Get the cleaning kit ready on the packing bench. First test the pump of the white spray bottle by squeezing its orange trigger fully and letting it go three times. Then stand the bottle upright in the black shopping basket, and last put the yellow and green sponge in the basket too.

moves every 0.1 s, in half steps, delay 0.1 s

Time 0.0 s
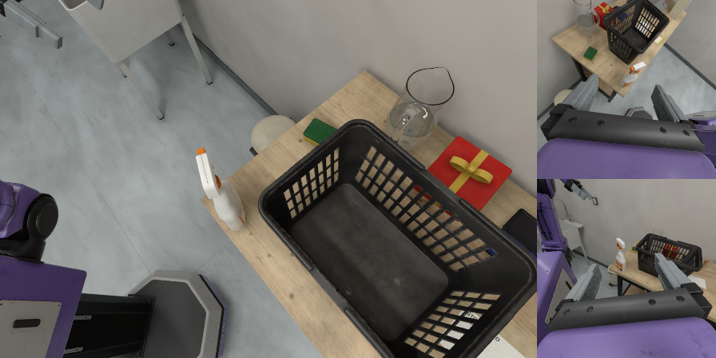C567 R423584200535522591593477470094e359620098 L419581355568564463463486408094e380561293

hold
L503504497500502500500
L508510493500506500500
L518522482502514499500
L531538470504522498500
L544552458506532498500
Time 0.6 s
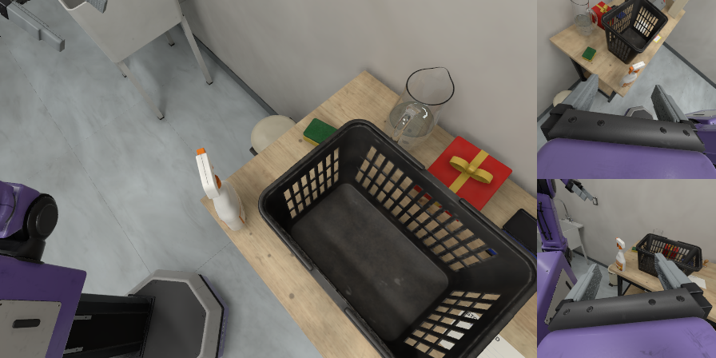C567 R423584200535522591593477470094e359620098 L420582354567564462461487409094e380561293

L555564449508540499480e548512485
L560570445508544499500e554516484
L561574443508546499500e550516486
L561576443507546497500e547516487
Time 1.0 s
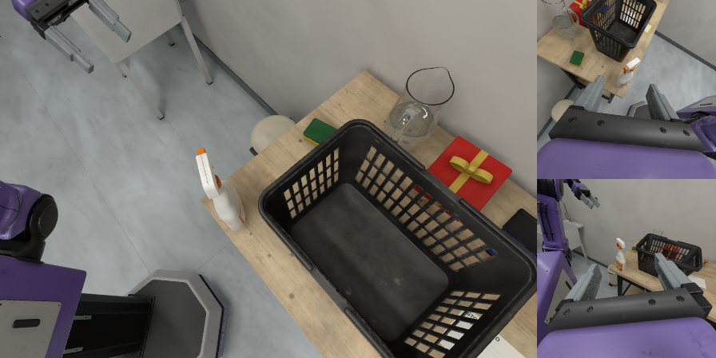C567 R423584200535522591593477470094e359620098 L428592347559565451443491419074e387562290

L559576443507546497500e545516488
L557576444507546497500e543516489
L559576443508544499500
L559576443508544499500
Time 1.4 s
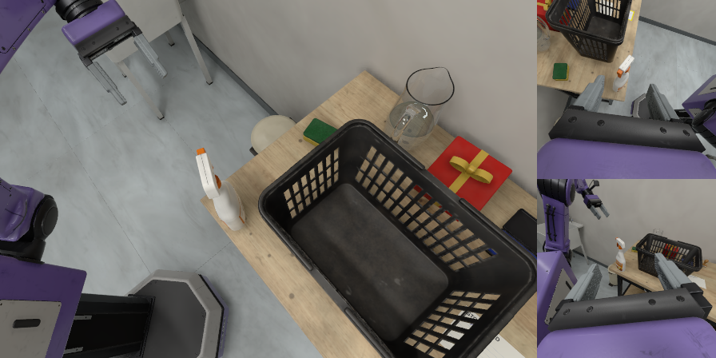C567 R423584200535522591593477470094e359620098 L438605337545566440423495436074e395565288

L559576443508544499500e547526489
L556572447507544497500e541524494
L552564453506540498500e535520496
L539552463506532498500e531518496
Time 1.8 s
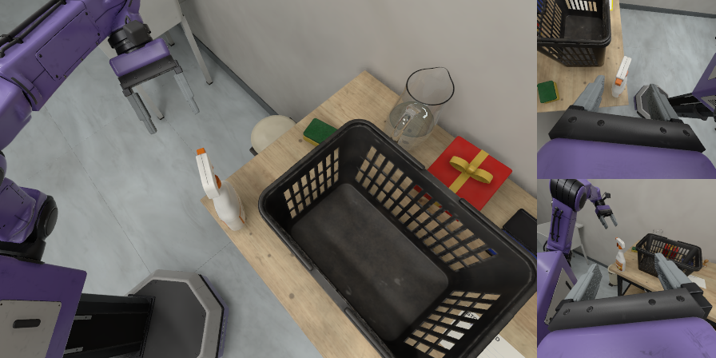C567 R423584200535522591593477470094e359620098 L448617328529569434409498458074e403569287

L528538473504522498500e526516494
L517524482504514498500
hold
hold
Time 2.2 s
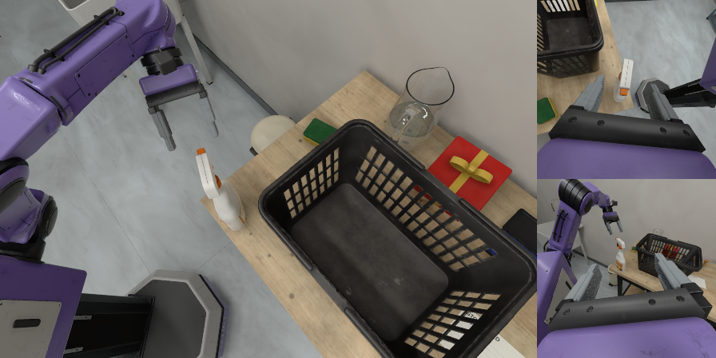C567 R423584200535522591593477470094e359620098 L454625323519571432404500472074e407572286

L500500500
hold
hold
L503512490500498500481e498500494
L504526479e498502486
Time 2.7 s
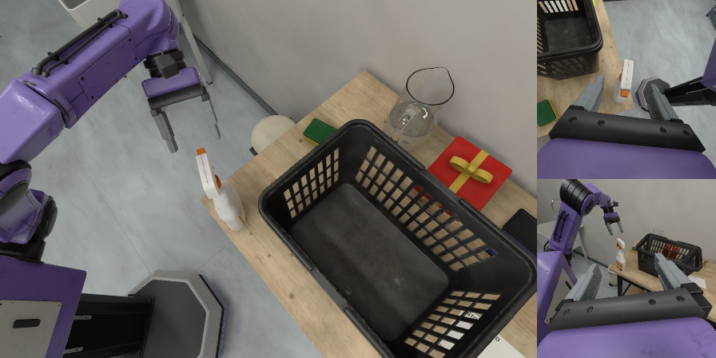C567 R423584200535522591593477470094e359620098 L454625322519571432404500474074e408572285

L509544464500496500500e508510471
L512554454500496500500e511514463
L513556452e511514463
L512552456500498500500e508512467
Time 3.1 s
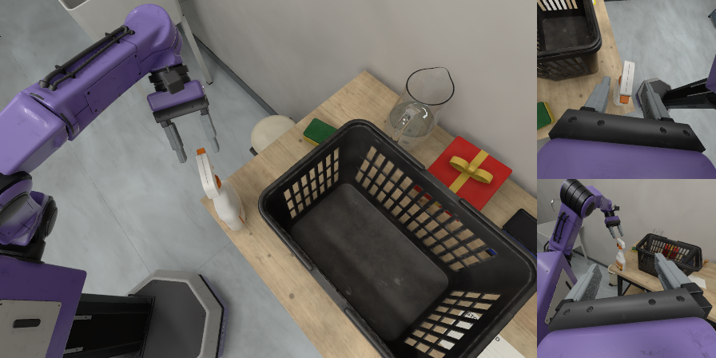C567 R423584200535522591593477470094e359620098 L456631317520571432404500472055e408573282

L509544464
L508536471
L505522481
hold
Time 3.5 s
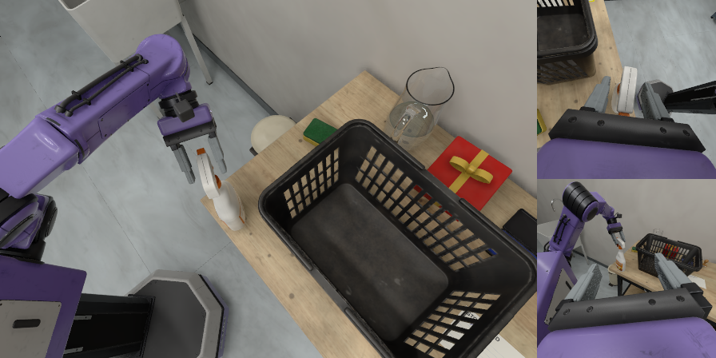C567 R423584200535522591593477470094e359620098 L457639311521571432404500471055e410575277

hold
L500500500500500500460
L500500500500500500460
L500500500500500500460
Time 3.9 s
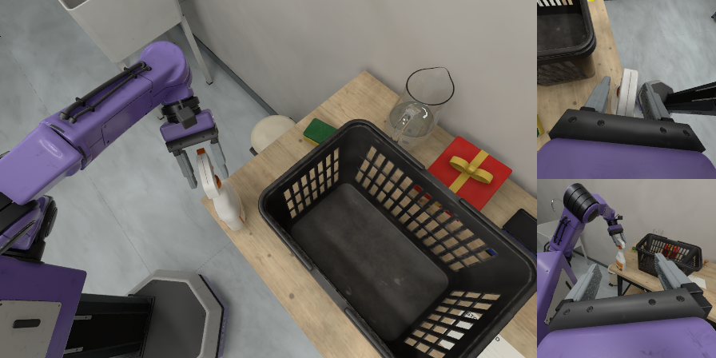C567 R423584200535522591593477470094e359620098 L458640309521571432404500471055e410576276

L500500500500500500481
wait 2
R500496500 L500496500
R500482500e500484500 L500484500e501486497
R500464500e500466500 L500464500e501468497
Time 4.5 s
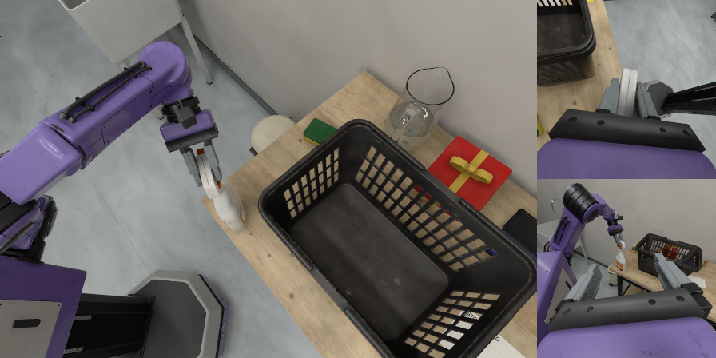C567 R423584200535522591593477470094e359620098 L458640309520571432404500471028e410576276

R498446501e503448501 L498442501e498448501
R496436500e503440501 L498430501e493438503
R495436498e503440501 L496426502e491436506
R497440497e500444500 L498432501e495440504
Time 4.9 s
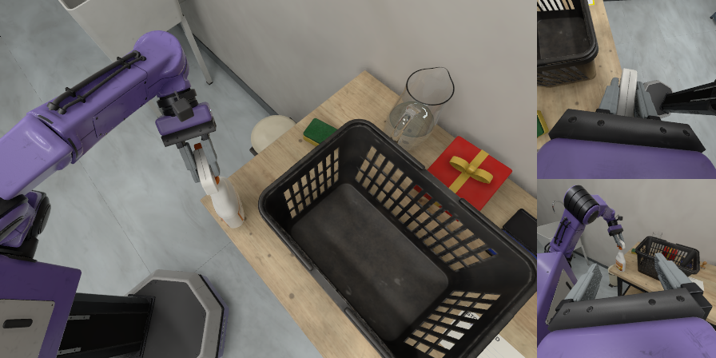C567 R424577200535522591593477470094e359613098 L458633309520571432404500471028e410569275

R499450498e497448499 L498444501e501444502
R499466498e495460498 L498462501e507456501
Le506476500
hold
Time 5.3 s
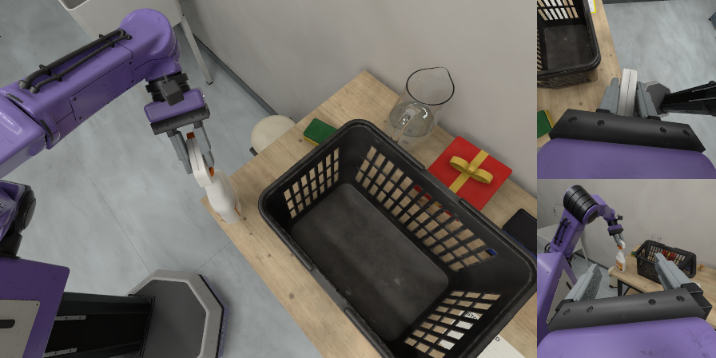C567 R423568200535522591593477470094e359604098 L458624310521571433404500471028e410560275

L497494499498500501500
hold
L500494500
hold
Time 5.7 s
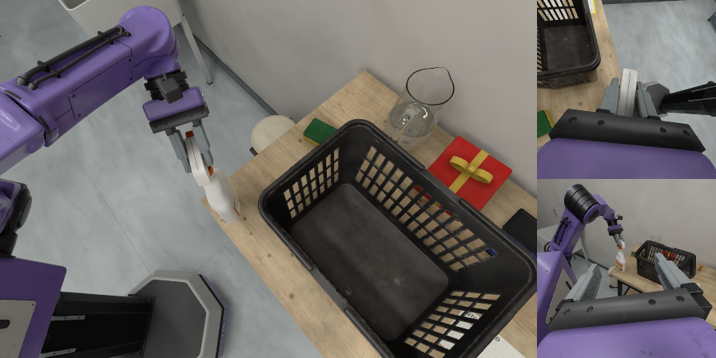C567 R423567200535522591593477470094e359603098 L458624310520571432404500471028e410559275

L501494502
L507496506500504500500
L518500517500508500500
L540506534500518500500
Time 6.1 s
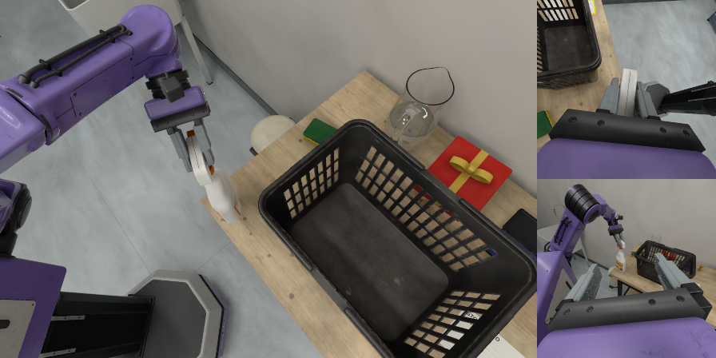C567 R423567200535522591593477470094e359603098 L459624310519571432404500472028e411559276

L560512551499526498500
R501500502 L580518569499534498500e558540610
L592522577498538496500
L591524575499536498500
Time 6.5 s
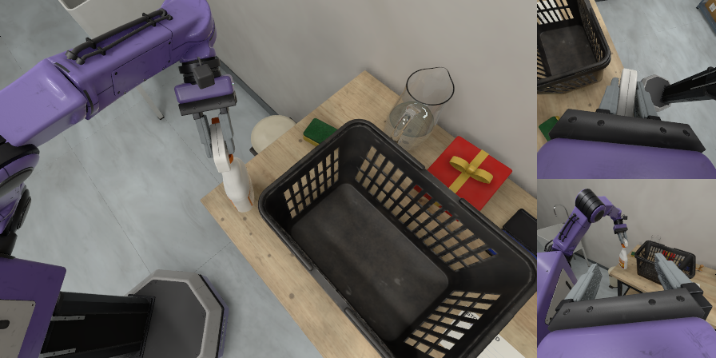C567 R423567200535522591593477470094e359603098 L469626319508571430401499488028e417563288

L582526568499532498500
L567532557499524498500
L553538545498518496500
L537542532
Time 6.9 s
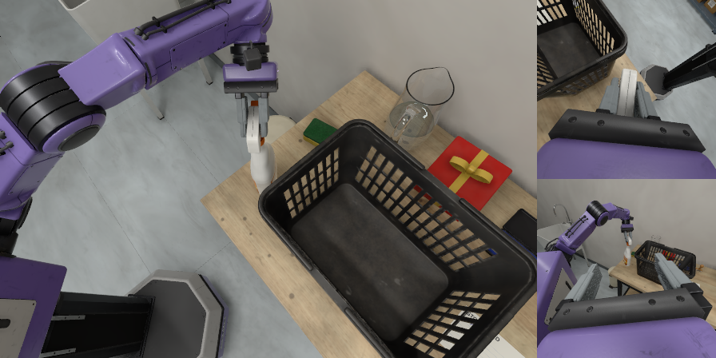C567 R424567200535522591593477470094e359603098 L483632330495571430400499506028e425575309

L523540519497506499500
L510532509
L503524501e509526501
L497514499e508516493
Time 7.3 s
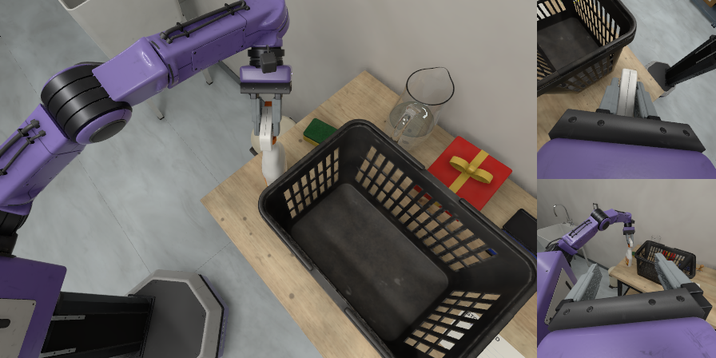C567 R424567200535522591593477470094e359603098 L487638333493571430400500510028e428584317

L497504497e504508494
Le499502498
hold
hold
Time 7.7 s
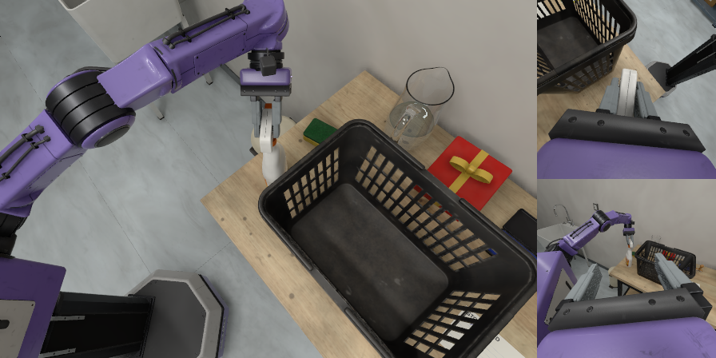C567 R423567200535522591593477470094e359603098 L487640333494571429400501510028e429586317

L499504498501500502532
hold
hold
L499500498
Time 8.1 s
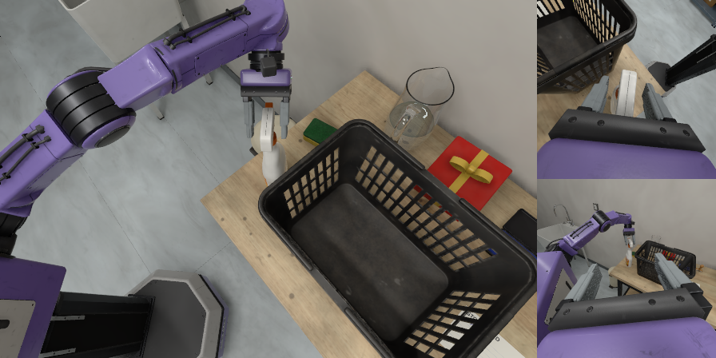C567 R423567200535522591593477470094e359603098 L487640333493571430400500510060e429586317

L500498500
L500490506500498500500
L501476513500494500500
L502454525500490500500
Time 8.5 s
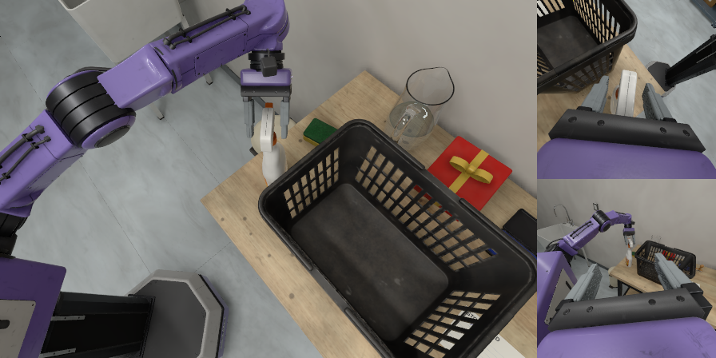C567 R423567200535522591593477470094e359603098 L487640333493571430400500509060e429586317

L504434535498486501514
L499432539497478499500
L493442535496470500500
L483460526496464500500
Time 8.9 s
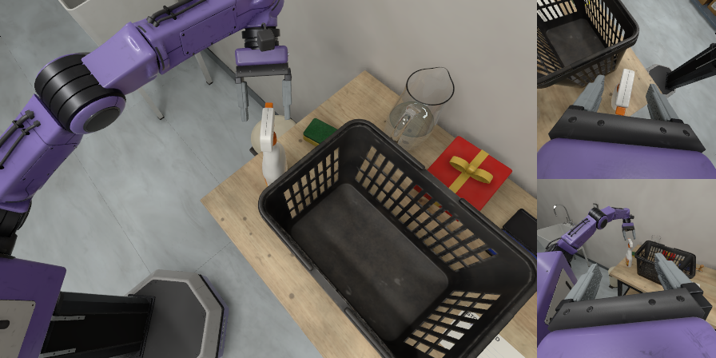C567 R423567200535522591593477470094e359603098 L487630339500570429400500500074e425584322

L477472518496458502500
L474482515496454502500e484446455
L471488514496452502500e488450449
L470494512496452502500e489458446
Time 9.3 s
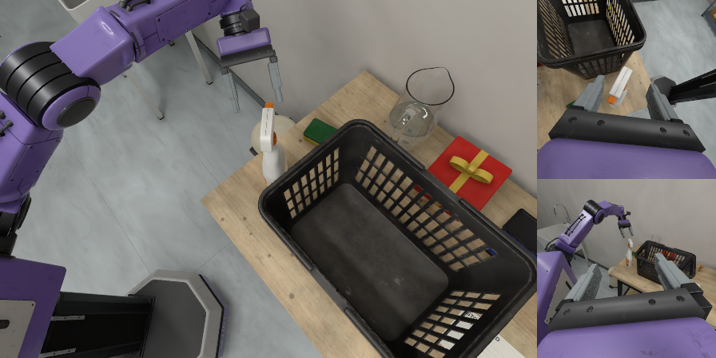C567 R423567200535522591593477470094e359603098 L483626342517568429403499476074e421575319

L472496511496452502500e490462448
L475500508496452500500
L477502507496452500500
L478506505496452502500
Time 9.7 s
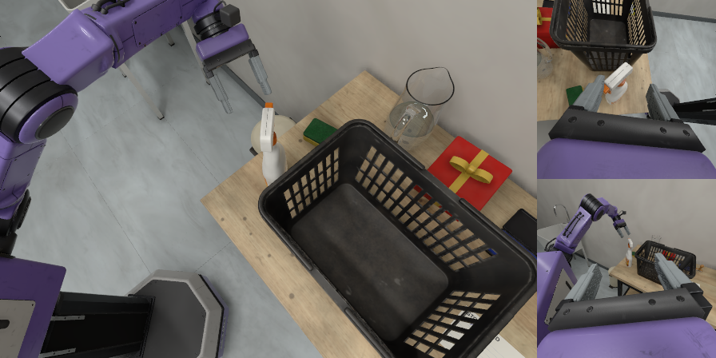C567 R423567200535522591593477470094e359603098 L479625344536567435413498450074e420568310

L480508504496452502500
L481512501496452502500e499488444
L485516500496452502500e503494443
L486520497496452502500e504498440
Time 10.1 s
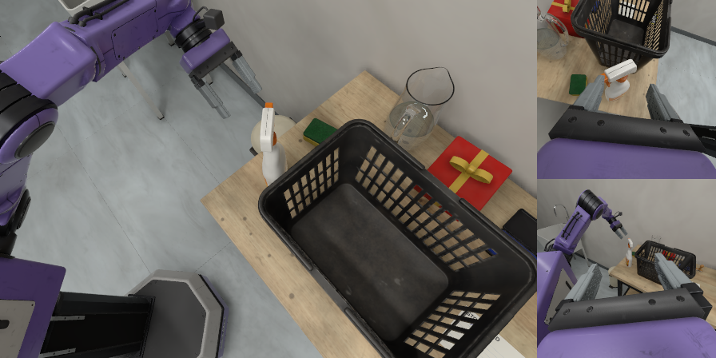C567 R423567200535522591593477470094e359603098 L476627344553565445430496428074e418564301

L490522496496452502500e504500440
L491526493496452502500e504504440
L494530491496452502500e505508438
L497534488494452502500e506512435
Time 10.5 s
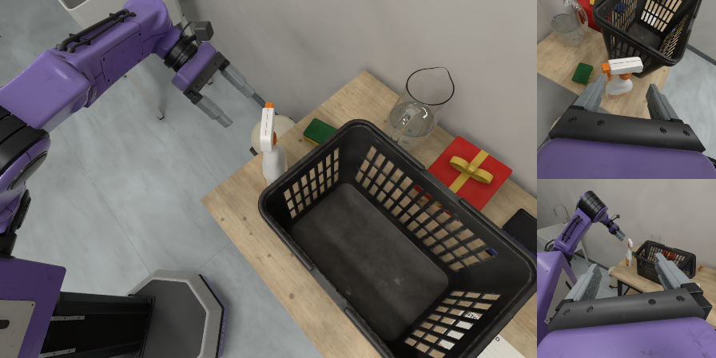C567 R423567200535522591593477470094e359603098 L474630344565564460453494412074e419564291

L501538487496452500500e505516433
L502538484496456500500
L503538486496460502500
L502530488496470502500e490502461
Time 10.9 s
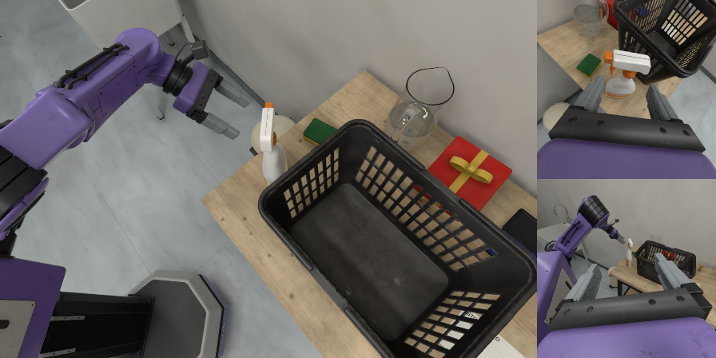C567 R423567200535522591593477470094e359603098 L474637341574564477478491403074e420566280

L500520494498478501500e488496477
L498510496e489492489
hold
hold
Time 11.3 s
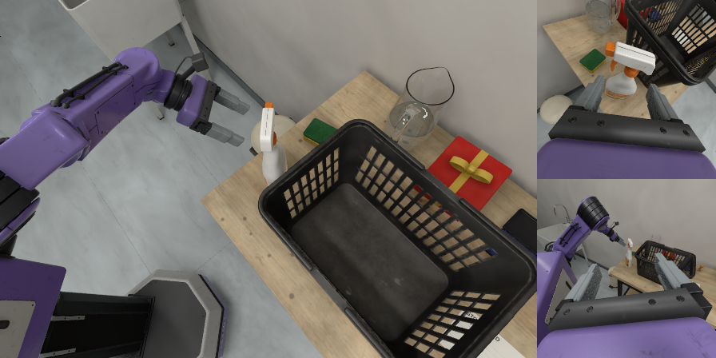C567 R423567200535522591593477470094e359603098 L474640340576564486490490401074e418566275

hold
L511512500e500496511
L522526500e502494521
L537544500e504494537
L548554500e513504538
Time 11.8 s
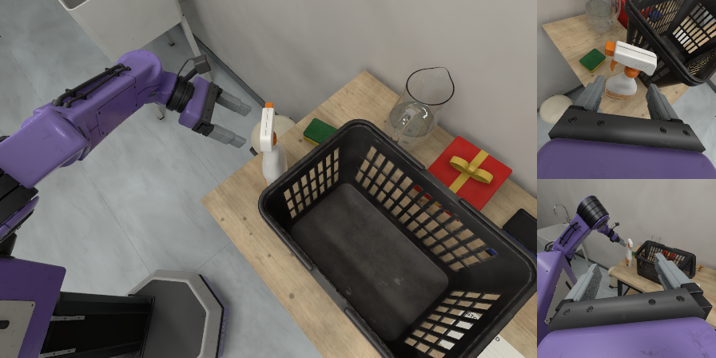C567 R423567200535522591593477470094e359603098 L476642340576564486490490401074e418566276

L551554499
L550546495
L543538493
L536528492
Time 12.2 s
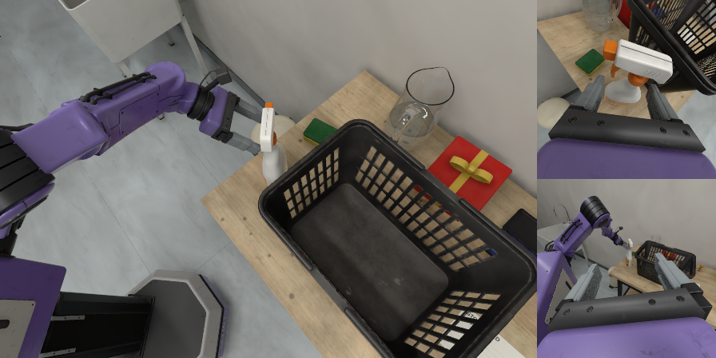C567 R423567200535522591593477470094e359603098 L484650340576564485490489401074e421568282

L522520495
hold
hold
L500500500
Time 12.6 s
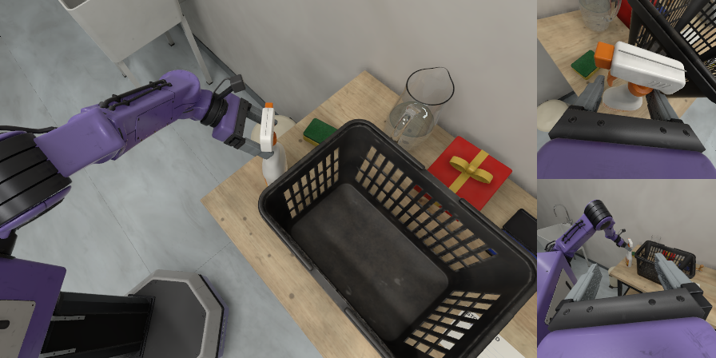C567 R423567200535522591593477470094e359603098 L488654339576564486490489401074e423570283

hold
hold
L499500498500500500493
L498500496500498500487
L500500494
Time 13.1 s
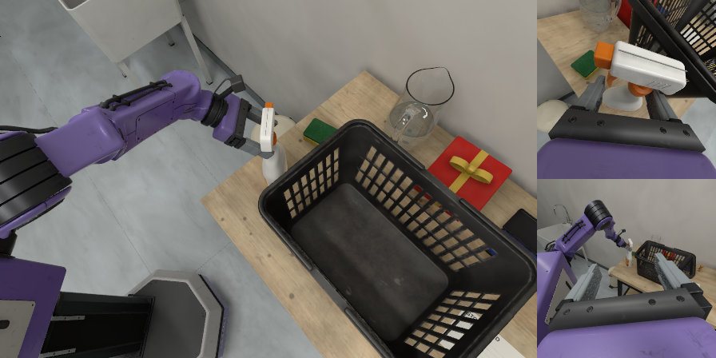C567 R423567200535522591593477470094e359603098 L488654339576564486490490401067e423570283

L500500494500498500490
L499498492
L499498492
hold
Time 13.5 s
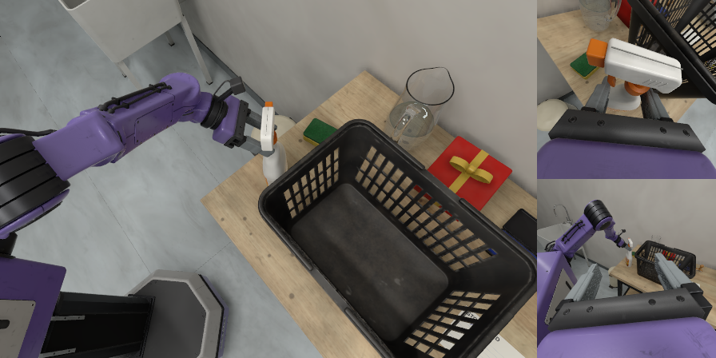C567 R423567200535522591593477470094e359603098 L488654338576564486491489401053e423570282

hold
hold
L499498498500502500490
L499498498500502500490
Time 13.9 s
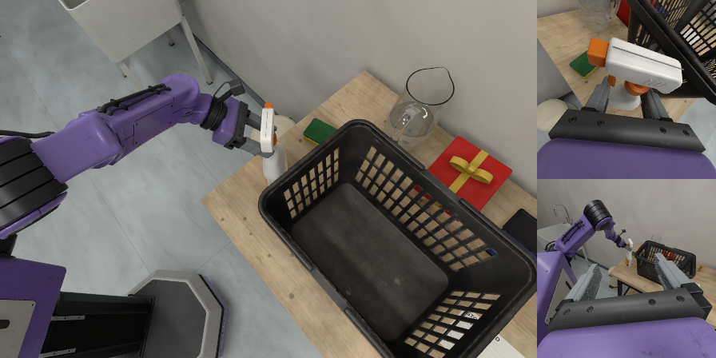C567 R423567200535522591593477470094e359603098 L488654337576564487491490401053e423570281

L499498498500500500490
L500498500500500500493e502504495
hold
L500498500500500500493
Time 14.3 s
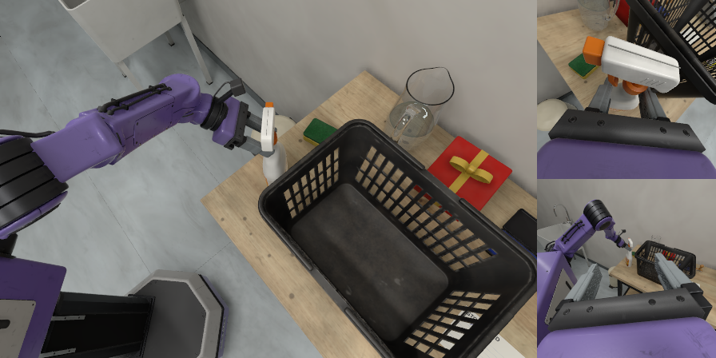C567 R423567200535522591593477470094e359603098 L488654337575564486491489401047e423570281

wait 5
L497496499
hold
hold
L497496499
hold
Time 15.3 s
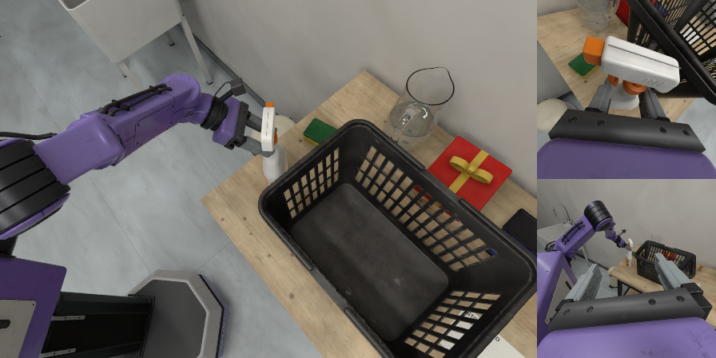C567 R423567200535522591593477470094e359603098 L488654337575564486491489401047e423570281

hold
L499496503502500499510
L499496507502500499513
L499498509
L500500511500500500510
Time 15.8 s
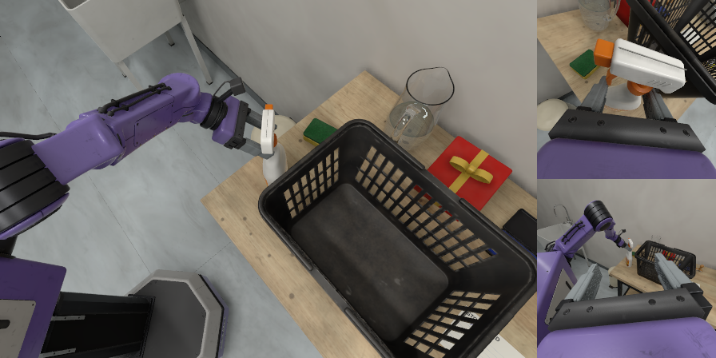C567 R423567200535522591593477470094e359603098 L488654338575564486491490401061e423570281

hold
L499500503500500500496
hold
L498500496500500500491
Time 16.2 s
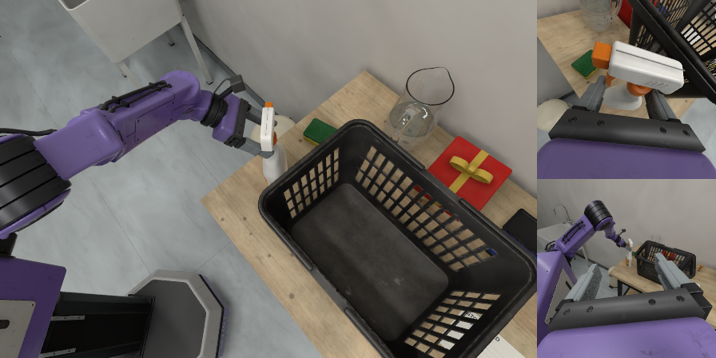C567 R423567200535522591593477470094e359603098 L488654339575564486491490401067e423570282

L500500494
L499500492500500500490
L498500490
L499498492
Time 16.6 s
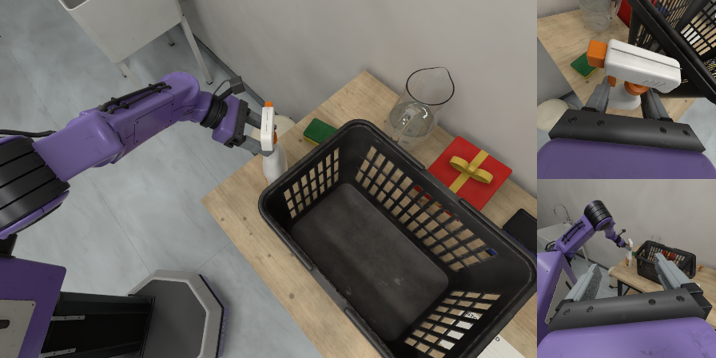C567 R423567200535522591593477470094e359603098 L488654338575564486491490401053e423570281

L499498492
hold
hold
L500498500499500498490
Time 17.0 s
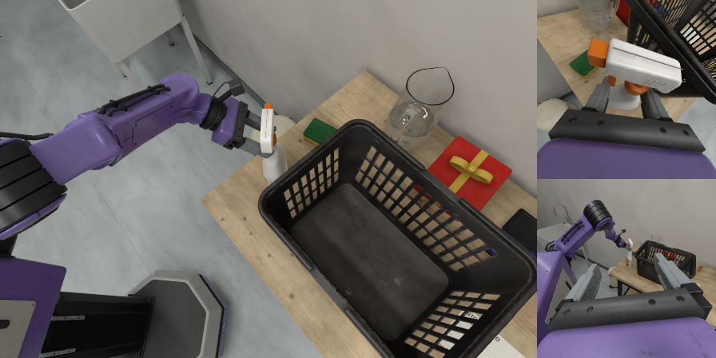C567 R423567200535522591593477470094e359603098 L488654337575564487491490401053e422570280

L500498500499500498490
L501498502500500500492
L500498500
hold
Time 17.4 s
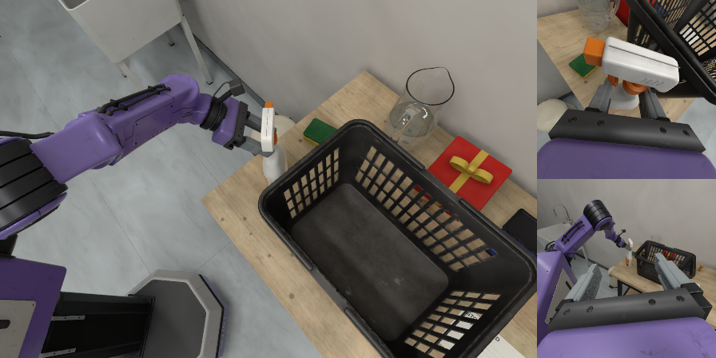C567 R423567200535522591593477470094e359603098 L488654337576564486491489401047e422570281

hold
L499498503500500500510
L499498507500500500513
L499500509
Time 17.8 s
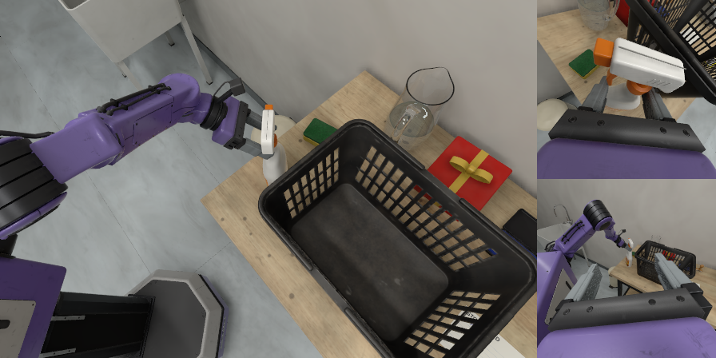C567 R423567200535522591593477470094e359603098 L488654337575564486491489401061e422570281

L500500511502500499510
hold
L500500504500500500496
L500500500e503504497
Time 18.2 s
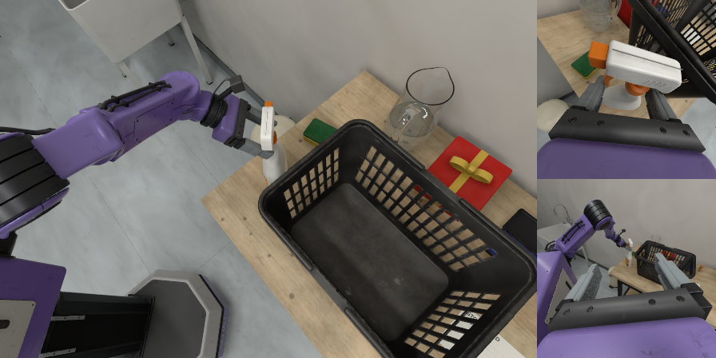C567 R423567200535522591593477470094e359603098 L488654339576564486491490401071e423570282

L498500496500500500492
L500500494
L499500492500500500490
L500500489
